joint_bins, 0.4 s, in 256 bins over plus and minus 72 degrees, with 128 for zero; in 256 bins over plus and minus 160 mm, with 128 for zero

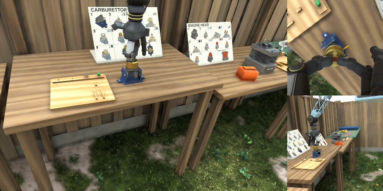R joints 43 81 26 65 -39 43 25, 770 -399 113, 0 0 -100, 84 -54 0, 8, tips 0 -18 158, 30 100 174, 0 14 160, -30 101 174. Torso joints 903. Camera -36 -156 503, 76 -30 -58, -31 -95 9

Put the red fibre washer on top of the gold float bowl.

128 128 128 128 128 128 128 20 128 124 129 128 130 127 128 132 129 128 130 127 128
